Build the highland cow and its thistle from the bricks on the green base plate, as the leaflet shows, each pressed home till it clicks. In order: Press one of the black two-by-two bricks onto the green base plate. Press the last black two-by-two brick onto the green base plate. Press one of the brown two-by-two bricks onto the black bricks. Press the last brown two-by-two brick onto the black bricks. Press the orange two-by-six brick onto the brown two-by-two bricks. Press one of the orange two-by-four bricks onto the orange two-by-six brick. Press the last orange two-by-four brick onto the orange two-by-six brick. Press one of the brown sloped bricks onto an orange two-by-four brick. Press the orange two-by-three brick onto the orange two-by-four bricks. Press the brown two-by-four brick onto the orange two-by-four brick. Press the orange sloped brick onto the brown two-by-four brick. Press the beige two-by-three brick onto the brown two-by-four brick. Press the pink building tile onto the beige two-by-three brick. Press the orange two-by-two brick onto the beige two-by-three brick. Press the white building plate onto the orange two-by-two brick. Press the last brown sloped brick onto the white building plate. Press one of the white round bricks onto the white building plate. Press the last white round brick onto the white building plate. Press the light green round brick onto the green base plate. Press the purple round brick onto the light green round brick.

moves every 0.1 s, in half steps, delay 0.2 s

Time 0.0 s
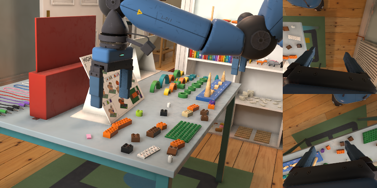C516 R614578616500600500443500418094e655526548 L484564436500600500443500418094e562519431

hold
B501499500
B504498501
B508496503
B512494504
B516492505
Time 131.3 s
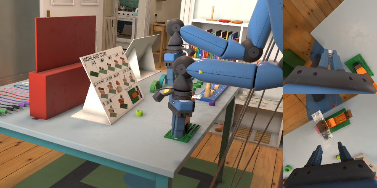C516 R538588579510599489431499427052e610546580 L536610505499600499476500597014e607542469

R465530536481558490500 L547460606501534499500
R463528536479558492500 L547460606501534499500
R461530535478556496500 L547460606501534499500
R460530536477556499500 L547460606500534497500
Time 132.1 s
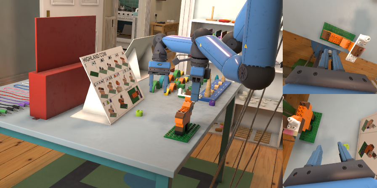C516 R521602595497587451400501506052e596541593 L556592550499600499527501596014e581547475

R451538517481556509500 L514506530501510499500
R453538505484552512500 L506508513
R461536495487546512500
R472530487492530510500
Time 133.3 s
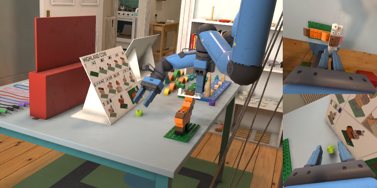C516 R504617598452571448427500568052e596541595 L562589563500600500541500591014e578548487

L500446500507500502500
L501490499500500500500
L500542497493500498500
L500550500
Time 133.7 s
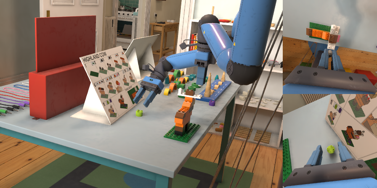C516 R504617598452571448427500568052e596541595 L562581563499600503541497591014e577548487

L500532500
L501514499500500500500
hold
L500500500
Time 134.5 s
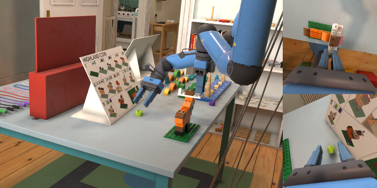C516 R504617597452571448427500568052e596541595 L562590563500600500541500591014e578548487

R495544491 L500508500
R497534494 L500504500
R497518497 L500506500
L500506500
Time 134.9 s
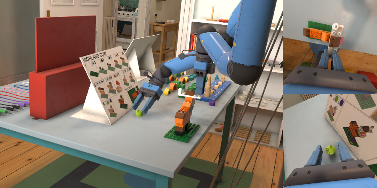C516 R503625596452571448427500568052e590538598 L562591563499600499541501591014e578548487

L500504500
hold
hold
hold
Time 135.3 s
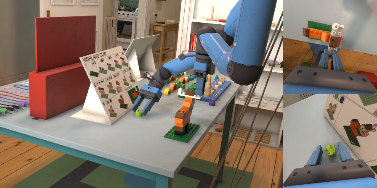C516 R502627596452571448427500568052e587536599 L562592563499600499541501591014e578548487

L500504500501500501500
L501504499503500503500
L501504499
hold
hold
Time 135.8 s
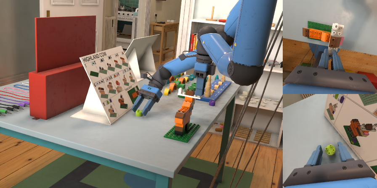C516 R502627596452571448427500568052e587536599 L562592563498600501541500591014e578548486

L499504499
L499506499
hold
L500504500
hold
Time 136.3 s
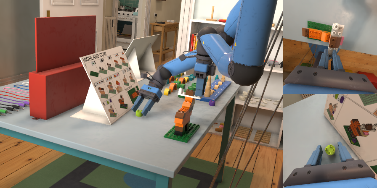C516 R502627596452571448427500568052e587536599 L562592563498600501541500591014e578548485

R500500500
R500500500500500500460 L500504500499500501509
R500500500500500500460 L500502500
R500500500500500500460 L499500499500500500518
hold
R500500500500500500464 L500500500
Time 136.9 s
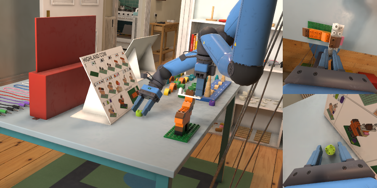C516 R502627596452571448427500568051e588536599 L562592563498600500541501591014e578548486

hold
hold
hold
hold
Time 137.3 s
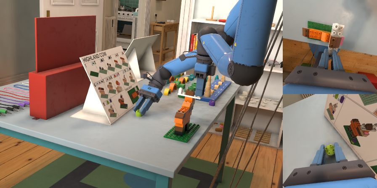C516 R502627596452571448427500568031e587536599 L562593563498600500541501591019e578548486

hold
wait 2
R500484500 L500484500
R506468497 L499468499
R532462493499502501500 L491454487501496499500
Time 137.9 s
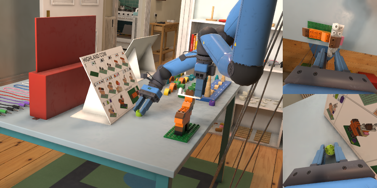C516 R502627596452571448427500568031e587536599 L562593563498600500541501591032e578548486

R559462488499504501500 L480446472501492499500
R586470479500504503500 L463460450500488500500
R608480476500506500500 L445486423497484500500
R619488474500506500500 L434510409497480500500
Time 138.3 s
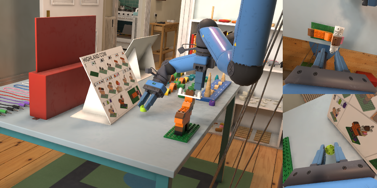C516 R509620595452571449428500569031e602543592 L560583560499600501538499592032e578548485

R619490474499504501500 L430524407500480500500
R618490472499504501500 L431534408500480500500
R618492472499506499500 L433538410497480500500
R619496468499504499500 L438536416497482500500
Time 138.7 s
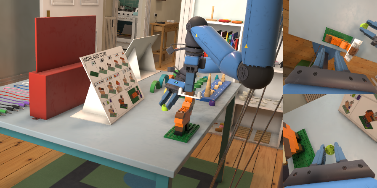C516 R534616589449571451430500572031e628548579 L546584542499600501526499597032e583547474

R615502461500504500500 L445532426499484501500
R583516449500504500500 L456524442499488501500
R543534437500506500500 L470516460499492501500
R509538447 L484510479
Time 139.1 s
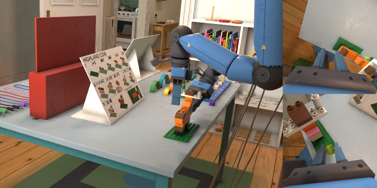C516 R559615583448571453433500574031e647544563 L533591524500600500512500599032e591546472

R489530467
R487518485 L499502501
hold
hold
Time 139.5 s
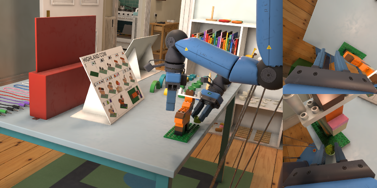C516 R563622572446571454435500576031e655542563 L529593519500600500508500600032e593546473

hold
R500502500
R500506500
R499506501
